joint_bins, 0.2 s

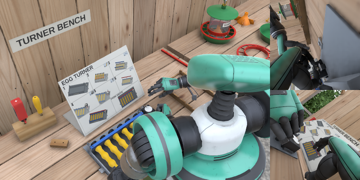R joints 34 31 -42 69 123 -54 -108, 533 -62 65, 34 58 -74, -3 80 60, 69, tips 15 5 124, 24 89 126, 6 88 125, -10 41 66, -21 39 60. L joints 15 17 -65 103 -42 -63 0, 436 -9 33, 73 49 -48, -55 83 3, 8, tips 18 -31 106, 18 -63 108, 6 -44 74, -10 -40 66, -22 -39 59. Torso joints 356. Base. Camera -401 447 1123, 66 -28 -70, -38 -93 1

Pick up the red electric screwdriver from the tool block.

128 128 128 128 128 128 128 183 128 128 128 128 128 128 128 128 128 128 128 128 128 128 128 127 127 128 136 130 122 122 21 128 128 128 128 128 128 128 128 128 128 128 128 128 128 128 128 128 128 128
